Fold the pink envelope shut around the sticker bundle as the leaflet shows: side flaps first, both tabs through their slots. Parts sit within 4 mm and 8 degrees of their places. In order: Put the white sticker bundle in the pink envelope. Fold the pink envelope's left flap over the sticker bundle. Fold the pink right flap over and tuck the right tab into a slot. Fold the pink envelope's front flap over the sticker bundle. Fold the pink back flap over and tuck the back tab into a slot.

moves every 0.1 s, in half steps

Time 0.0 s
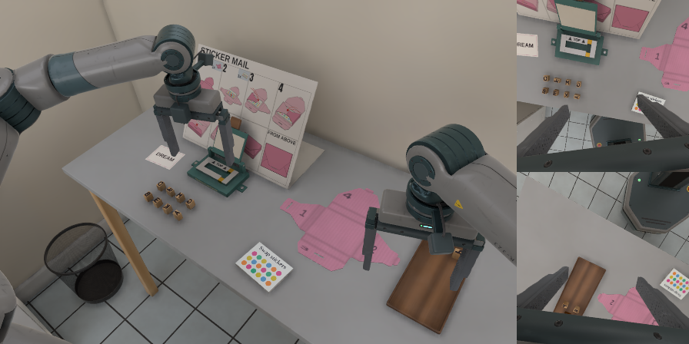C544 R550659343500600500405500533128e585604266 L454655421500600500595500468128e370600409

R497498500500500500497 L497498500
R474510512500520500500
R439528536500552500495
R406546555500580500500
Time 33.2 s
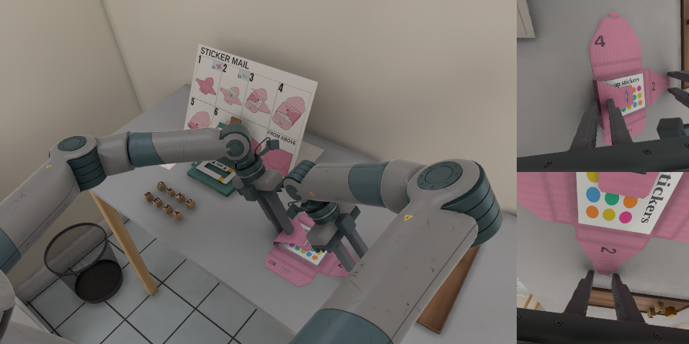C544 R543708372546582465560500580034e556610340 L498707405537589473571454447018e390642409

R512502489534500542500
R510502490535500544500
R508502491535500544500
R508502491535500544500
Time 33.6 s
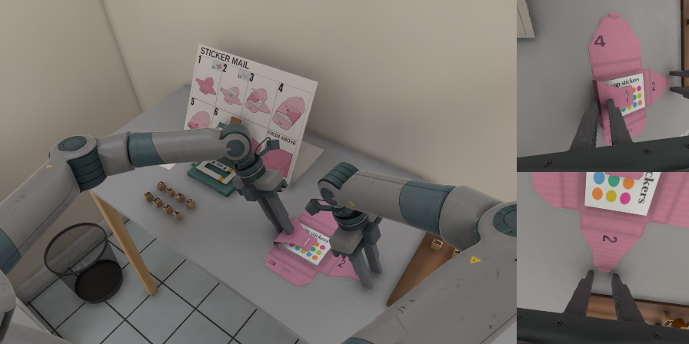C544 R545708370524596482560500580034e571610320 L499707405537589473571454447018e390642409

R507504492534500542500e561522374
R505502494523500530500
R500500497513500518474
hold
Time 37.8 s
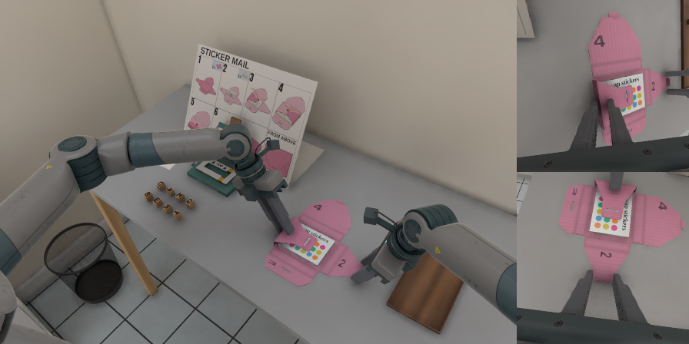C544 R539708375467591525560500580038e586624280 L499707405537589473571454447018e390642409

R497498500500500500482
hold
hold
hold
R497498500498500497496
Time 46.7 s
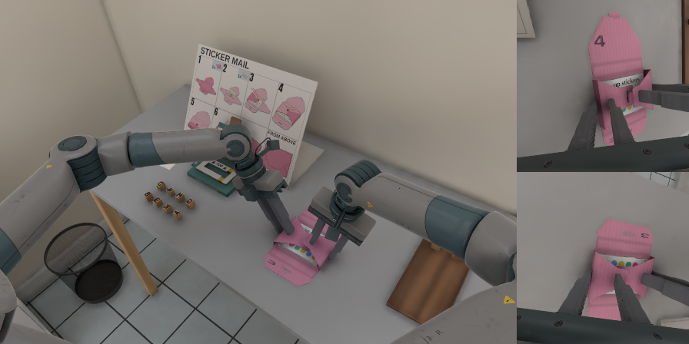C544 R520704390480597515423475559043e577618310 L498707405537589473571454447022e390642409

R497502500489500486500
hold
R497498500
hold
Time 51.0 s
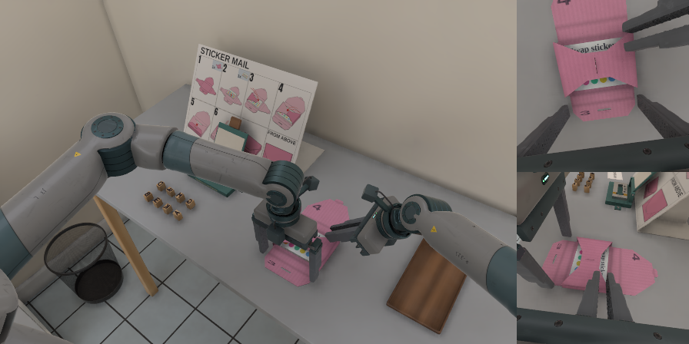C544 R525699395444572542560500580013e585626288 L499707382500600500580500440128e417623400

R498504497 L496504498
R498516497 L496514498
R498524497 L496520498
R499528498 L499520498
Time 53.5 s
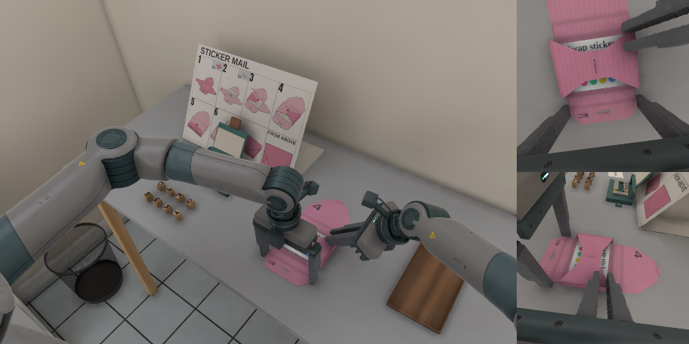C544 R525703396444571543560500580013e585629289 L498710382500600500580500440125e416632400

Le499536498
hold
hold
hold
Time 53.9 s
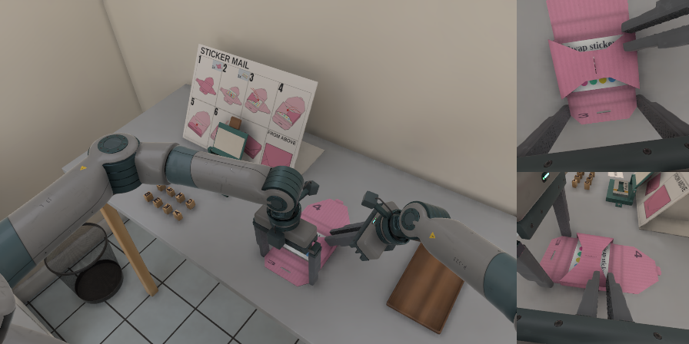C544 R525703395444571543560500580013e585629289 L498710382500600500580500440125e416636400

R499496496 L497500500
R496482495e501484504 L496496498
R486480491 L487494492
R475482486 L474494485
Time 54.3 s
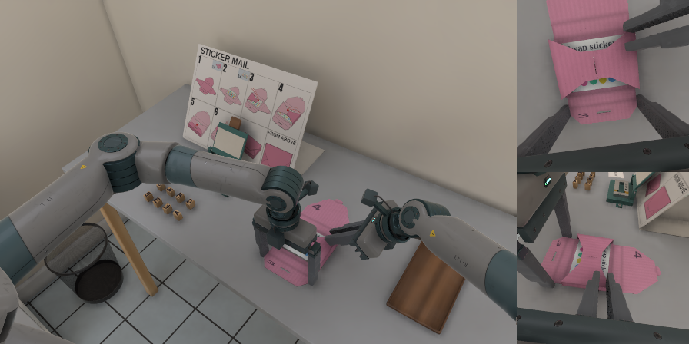C544 R524701395444572542560500580013e585627289 L498710381500600500580500440125e415635400

R464490479 L464496479
R462494476 L462496476
R462498476 L462498476
R463500478 L463498478
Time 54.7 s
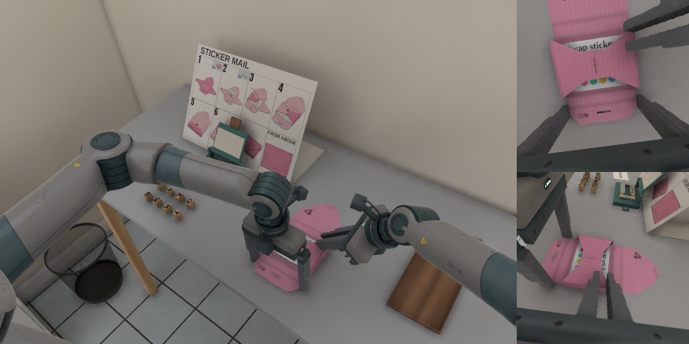C544 R518700391444572542560500580013e585626287 L492709378500600500580500440125e411635402

R472506483 L472498483
R483512490
R494516495
R496518498
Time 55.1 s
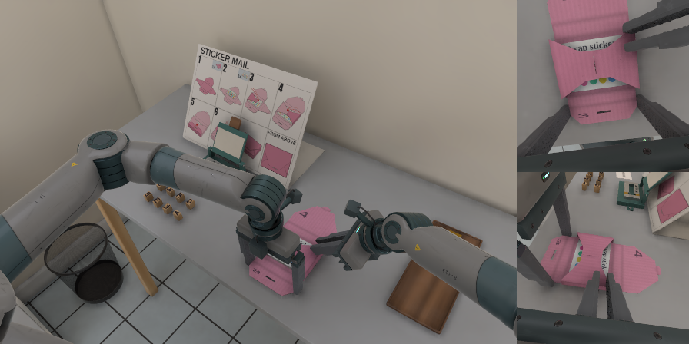C544 R516702389444572542560500580013e585626287 L489709376500600500580500440125e409635403

R499514498
hold
hold
hold
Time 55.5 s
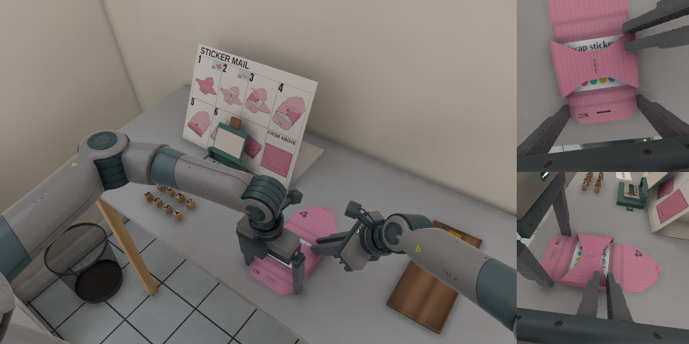C544 R516703390444571543560500580013e585627287 L489710376500600500580500440125e409635403

hold
L497498500500502500504
L497500500498502501500
L497498500489502508500
L497494500478500517500
L498492501471500524500
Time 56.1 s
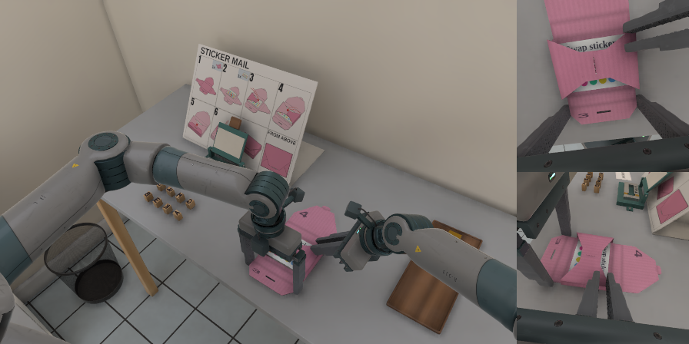C544 R516703390444571543560500580013e585627287 L489709376498600497580500440125e410636403

L500490500468500527500
L501490502468500527500
L501490502466500525500
L501490502466500525500
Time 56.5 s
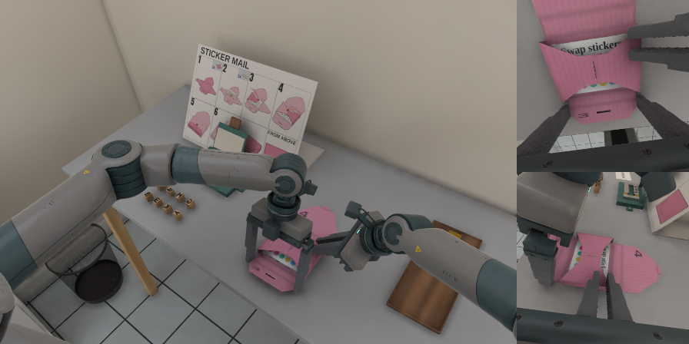C544 R516703390444571543560500580013e585627287 L489708376480595474580500440125e418639399

L502490503468500527500
L502490503468498527500
L502490503471498524500e572508446
L501492502479498516500e556500461
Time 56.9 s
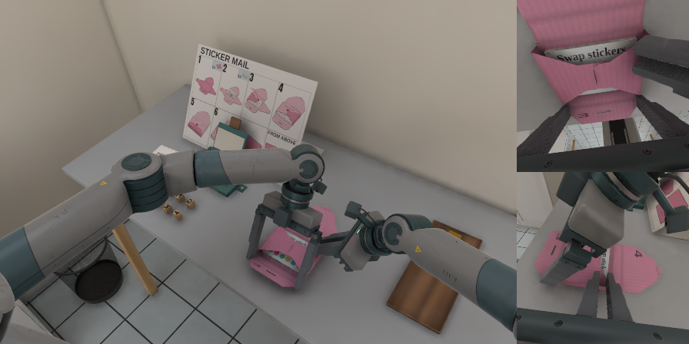C544 R516703390444571543560500580013e585627287 L490706377467583456580500440125e429642391

L501494502490500507510
hold
L498498501502500499500
L492498493511500492500
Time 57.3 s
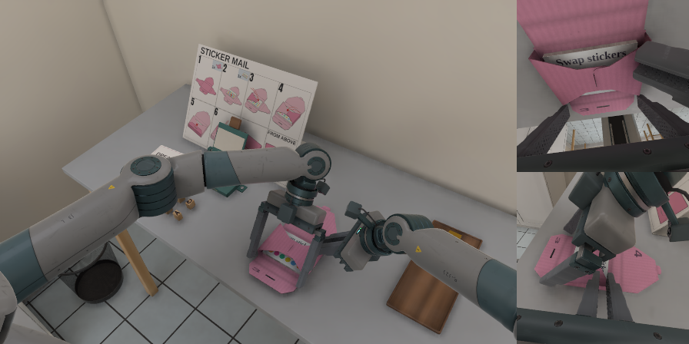C544 R516703390444571543560500580013e585627287 L490706377464580452580500440128e432642389

L486496485522500483500
L482492479530500477500
L476490475536500471500
L474488469540500467500
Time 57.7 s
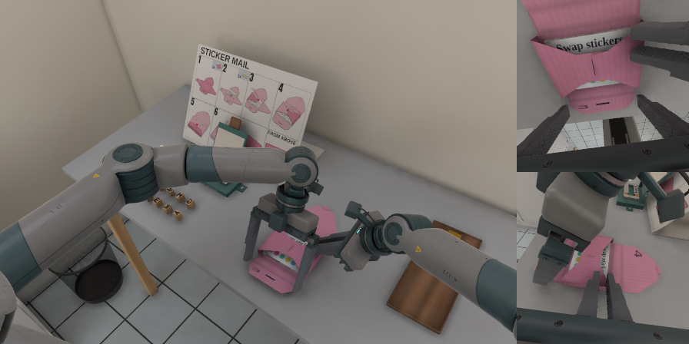C544 R516703390444571543560500580013e585627287 L488706375471588463580501440128e421638397

L473490468545500464500
L474496465548500461500
L472502466549500458500
L472510466549500458500
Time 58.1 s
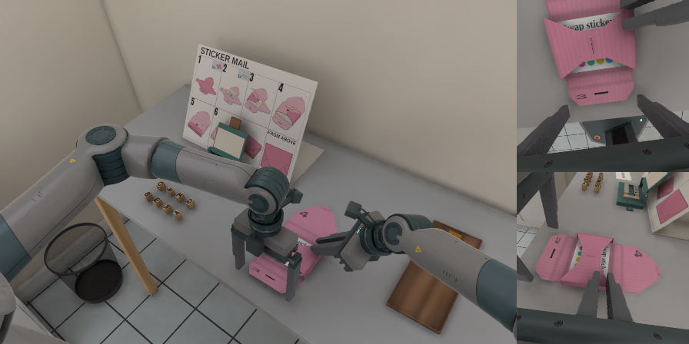C544 R516703390444571543560500580013e585627287 L484705369493599493580501440128e409631403

L477510470541500464500e477474512
hold
L494502489510500490500
hold
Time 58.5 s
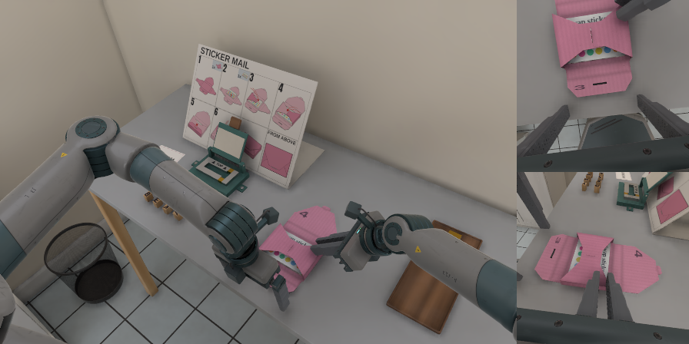C544 R516703390444571543560500580013e585627287 L481706366508599511580500440128e406627405

L496500498
hold
hold
L501508504498502501460
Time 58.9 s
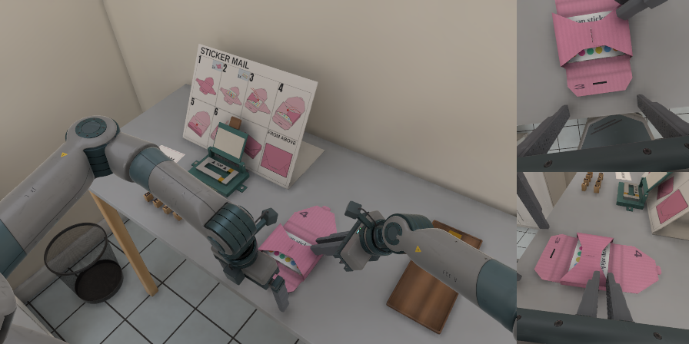C544 R516703390444571543560500580013e585627287 L481706365508599511580500440128e406627405

L503516510497502502500
L505518514
L507508512
L507496510
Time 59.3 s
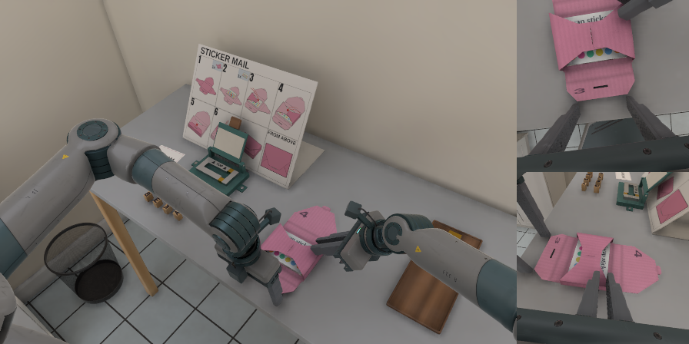C544 R516703390444571543560500580013e585627287 L482709367507599510580500439088e406629405

L506484508
L507474510
L511468514502500499500
L516464521505500496500
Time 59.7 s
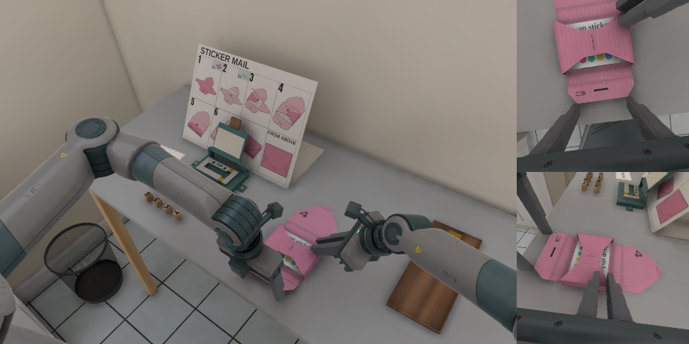C544 R516703390444571543560500580013e585627287 L483706369507599510580500440088e406627405

L519466526508500494500
L522468529511500492500
L524470532513500488500
L525474534518500484500
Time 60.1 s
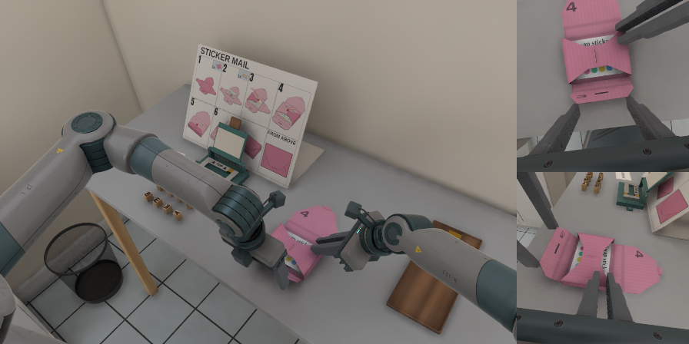C544 R516703390444571543560500580013e585627287 L487700373511598515579500439088e406624405

L528480537523500480500
L528486537526500481500
L529490538524500482500
L528492537519500486500e502490499
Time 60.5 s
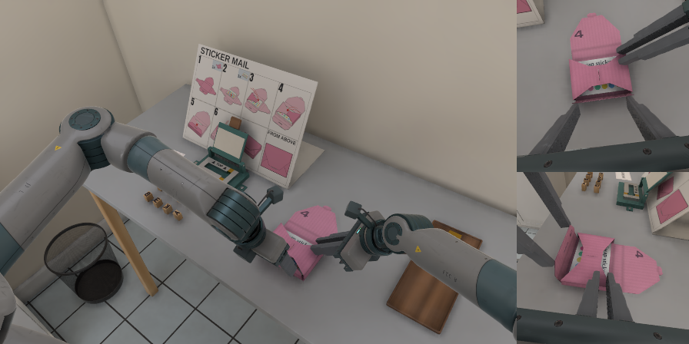C544 R516703390444571543560500580013e585627287 L491698379521594527579500439088e406622405

Re496494511 L528496537512500489500
L526498535507500492500
L525504534506500495500
L522516529508500494500
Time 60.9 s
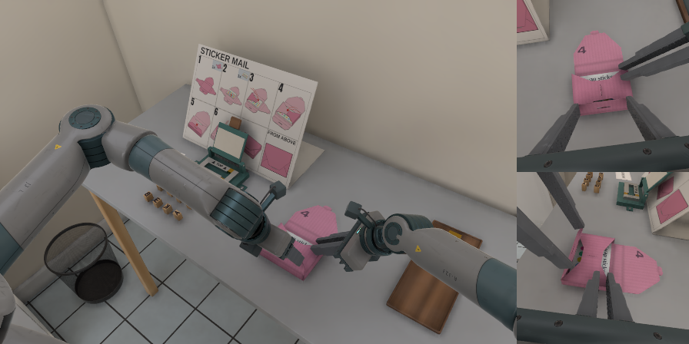C544 R516703390444571543560500580013e585626287 L496697385525591533579500439088e406621405

L517524522511500492500
L508522514519500486500
L500516503526500478500
L495510496531500474500
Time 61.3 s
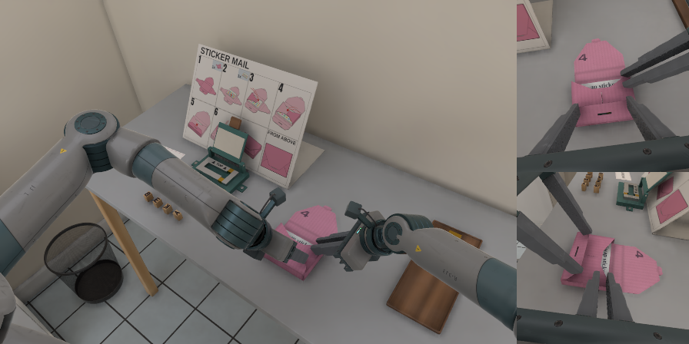C544 R516703390444571543560500580013e585626287 L498701388531585541579500439088e407624405

L492506493531500474500
L494504492523500480500
hold
hold
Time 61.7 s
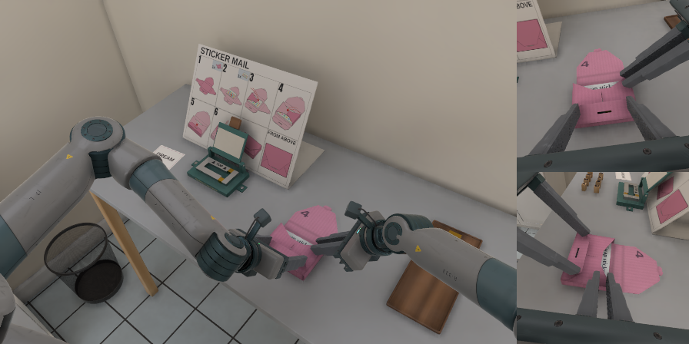C544 R516703390444571543560500580013e585626287 L498702388541574553579500439088e408628404

hold
hold
L496500495
L495502494
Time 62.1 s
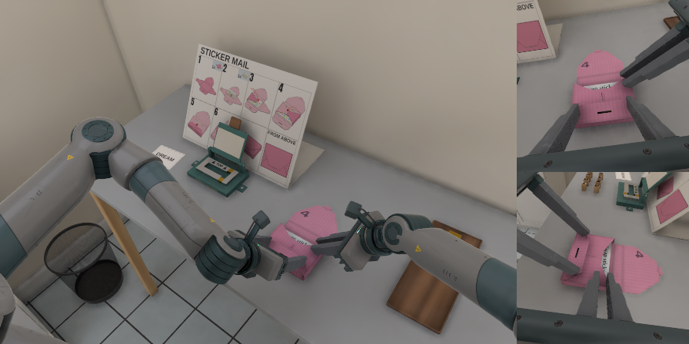C544 R516703390444571543560500580013e585626287 L497702388541574554579500439088e408628404

L495508494
L496512495
L498512497
Le504498499
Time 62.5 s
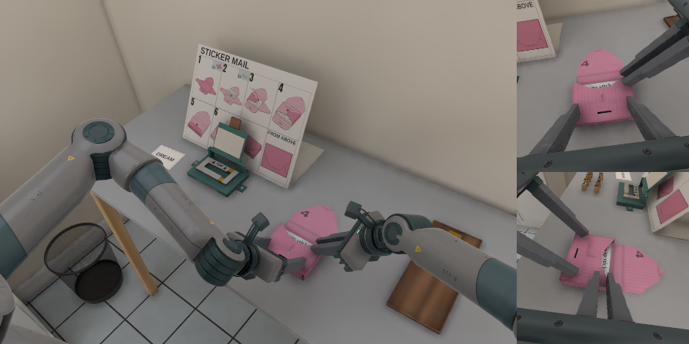C544 R516703390444571543560500580013e585626287 L497702387541573554579500439088e408629404

hold
hold
hold
hold
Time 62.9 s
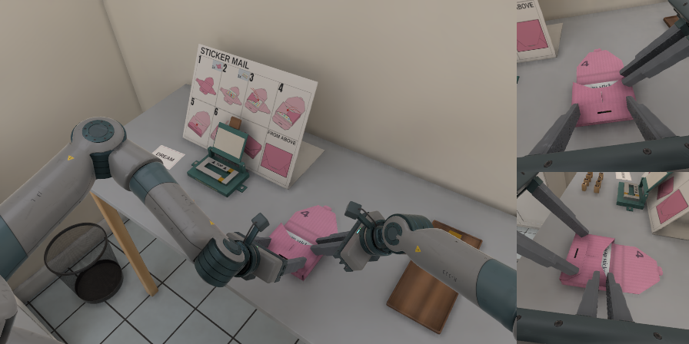C544 R516703390444571543560500580013e585627287 L497702387541573554579500439088e408628404

R498486501
R500468507498494494500
R504464525501472482500
R508474541503444468500
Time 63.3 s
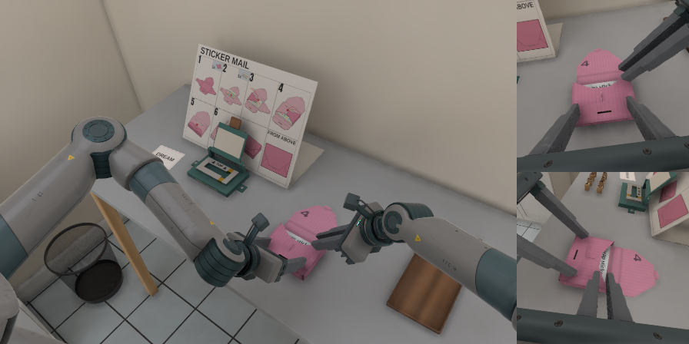C544 R516699392445574538553496584013e585625289 L497702387541573554579500439088e408628404

R512488556505424456500
R515498564504416452504e451476644
R519504568506414451500e441470644
R522504569506414451504
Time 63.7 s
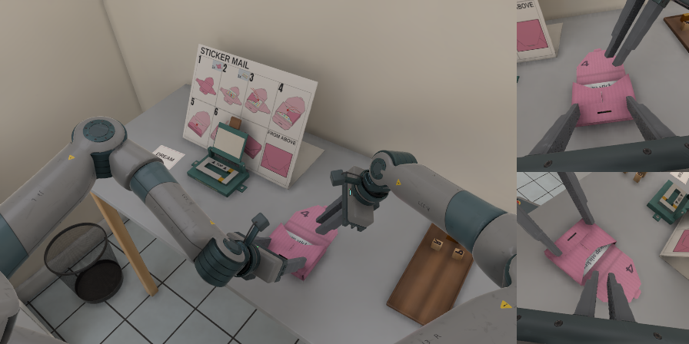C544 R519699402453587516506485599021e578622310 L497702387541573554579500439088e408628404

R524506569507414450500
R527504572506414448504
R526502575506414448500
R526502575506414448504
